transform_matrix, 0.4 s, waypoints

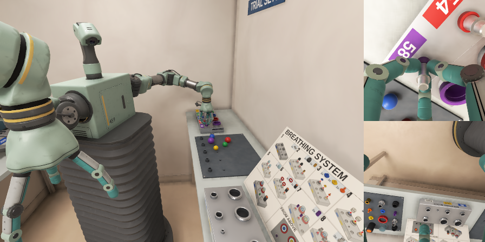R 330 -462 337, 0 0 -100, 0 100 0, 142, tips 0 -82 147, 71 41 147, -71 41 147. L 381 552 56, 0 0 -100, -1 100 0, 11, tips 0 12 145, 13 -6 145, -12 -6 145. Base. Camera 617 -632 583, -31 87 -39, 95 31 -5
right matrix: -1.000 0.000 -0.002 0.330 0.000 1.000 0.002 -0.462 0.002 0.002 -1.000 0.337; gripper: 0.142; thumb: 0.000 -0.082 0.147; index: 0.071 0.041 0.147; middle: -0.071 0.041 0.147
left matrix: -1.000 -0.010 0.000 0.381 -0.010 1.000 -0.002 0.552 0.000 -0.002 -1.000 0.056; gripper: 0.011; thumb: 0.000 0.012 0.145; index: 0.013 -0.006 0.145; middle: -0.012 -0.006 0.145
base: 0.000 0.000 0.000

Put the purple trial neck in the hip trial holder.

right matrix: -1.000 0.000 -0.001 0.330 0.000 1.000 0.003 -0.462 0.001 0.003 -1.000 0.337
left matrix: -0.999 -0.040 -0.002 0.381 -0.040 0.999 -0.002 0.550 0.002 -0.002 -1.000 0.067; gripper: 0.031; thumb: 0.000 0.026 0.146; index: 0.023 -0.013 0.146; middle: -0.023 -0.013 0.146
